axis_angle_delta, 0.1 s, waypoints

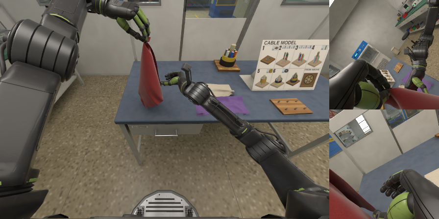R 613 -3 971, 42 82 -39, 90 -44 4, 38, tips 15 21 125, 21 73 125, 4 73 125, -12 74 121, -28 76 109. L 601 82 1162, 12 -50 -86, 32 84 -45, 0, tips 16 -45 122, 21 -58 125, 4 -56 124, -13 -52 121, -27 -54 109. Base. Head 0 48. Camera 103 0 1319, 67 0 -74, 0 -100 0

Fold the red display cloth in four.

right position: 0.2 0.2 -0.2; rotation: -0.71 0.00 -0.70 0.6; gripper: 3.7; thumb: 0.0 0.1 0.0; index: 0.0 -0.1 0.0; middle: 0.0 0.0 0.0; ring: 0.0 0.0 0.0; little: 0.0 0.0 0.0
left position: 0.0 0.0 0.0; rotation: 0.13 -0.19 0.97 0.9; thumb: 0.2 -1.4 -0.7; index: 0.0 1.2 -0.5; middle: 0.0 0.4 -0.2; ring: 0.0 -0.1 0.0; little: 0.0 -0.1 0.0
base: 0.0 0.0 0.0
